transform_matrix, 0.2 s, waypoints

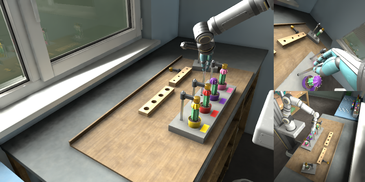R 436 -18 179, 0 0 -100, -1 -100 0, 3, tips 13 30 104, 21 45 105, 5 47 105. Base. Camera 149 877 615, 51 -69 -52, -82 -57 -5
matrix: 1.000 -0.005 0.001 0.436 -0.005 -1.000 -0.001 -0.018 0.001 0.001 -1.000 0.179; gripper: 0.003; thumb: 0.013 0.030 0.104; index: 0.021 0.045 0.105; middle: 0.005 0.047 0.105
base: 0.000 0.000 0.000

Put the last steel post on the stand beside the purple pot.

matrix: 1.000 -0.005 0.001 0.436 -0.005 -1.000 -0.001 -0.018 0.001 0.001 -1.000 0.176; gripper: 0.000; thumb: 0.013 0.035 0.103; index: 0.019 0.042 0.104; middle: 0.005 0.045 0.104
